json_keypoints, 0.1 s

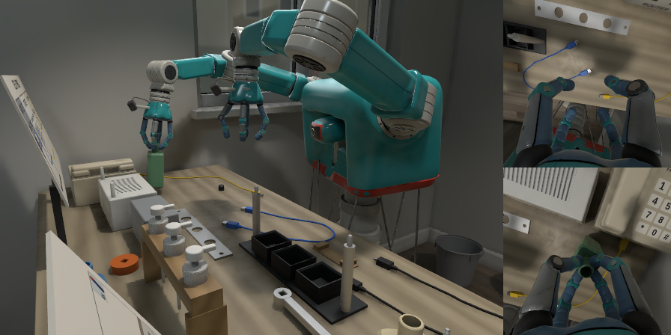R 628 -95 147, 16 13 -98, -11 -98 -15, 16, tips 0 -16 123, 14 0 123, 0 13 122, -15 0 123. L 399 121 206, 6 4 -100, 96 -27 5, 61, tips 0 41 124, 33 0 124, 0 -33 124, -33 0 124. Base. Camera 551 941 351, -20 -94 -27, -98 21 -1
{"right": {"points": [608.0, -110.2, 264.7, 629.6, -77.3, 149.9, 625.6, -112.3, 144.7], "thumb": [0.0, -15.7, 123.1], "index": [13.9, 0.0, 123.4], "middle": [0.0, 13.4, 122.2], "ring": [-14.7, 0.0, 122.9]}, "left": {"points": [392.1, 115.6, 325.5, 438.3, 109.9, 207.8, 360.7, 131.7, 203.9], "thumb": [0.0, 41.3, 123.6], "index": [32.8, 0.0, 123.6], "middle": [0.0, -32.8, 123.6], "ring": [-32.7, 0.0, 123.6]}, "base": [0.0, 0.0, 0.000]}

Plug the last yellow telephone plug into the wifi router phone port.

{"right": {"points": [613.8, -125.5, 264.1, 634.5, -100.1, 148.2, 632.2, -120.3, 145.2], "thumb": [0.0, -6.8, 119.2], "index": [-0.3, 0.0, 115.3], "middle": [0.0, 1.5, 116.5], "ring": [-1.3, 0.0, 116.3]}, "left": {"points": [381.7, 90.6, 307.9, 424.4, 98.5, 190.7, 354.3, 98.8, 186.2], "thumb": [0.0, 34.3, 122.6], "index": [30.8, 0.0, 122.6], "middle": [0.0, -30.8, 122.6], "ring": [-30.7, 0.0, 122.6]}}
